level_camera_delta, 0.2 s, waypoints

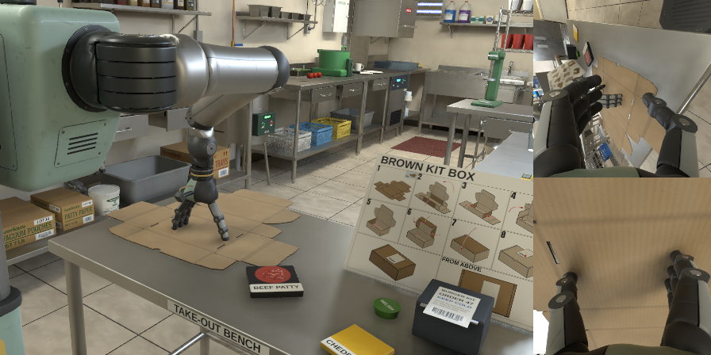R -154 529 1210, 0 100 1, -87 -1 49, 126, tips 0 -78 144, 23 74 146, 0 74 146, -23 74 147. L -449 394 1191, 69 62 -38, -54 79 29, 59, tips 0 40 145, 23 -37 146, 0 -37 147, -23 -37 147. Base. Camera 546, 1 30 96, 100 -5 0

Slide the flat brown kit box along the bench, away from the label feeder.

R456505486498497500492t500508503i500499500m500499500r500500500 L498506502500500500502t500501500i500499500m500499500r500499500 B500500500
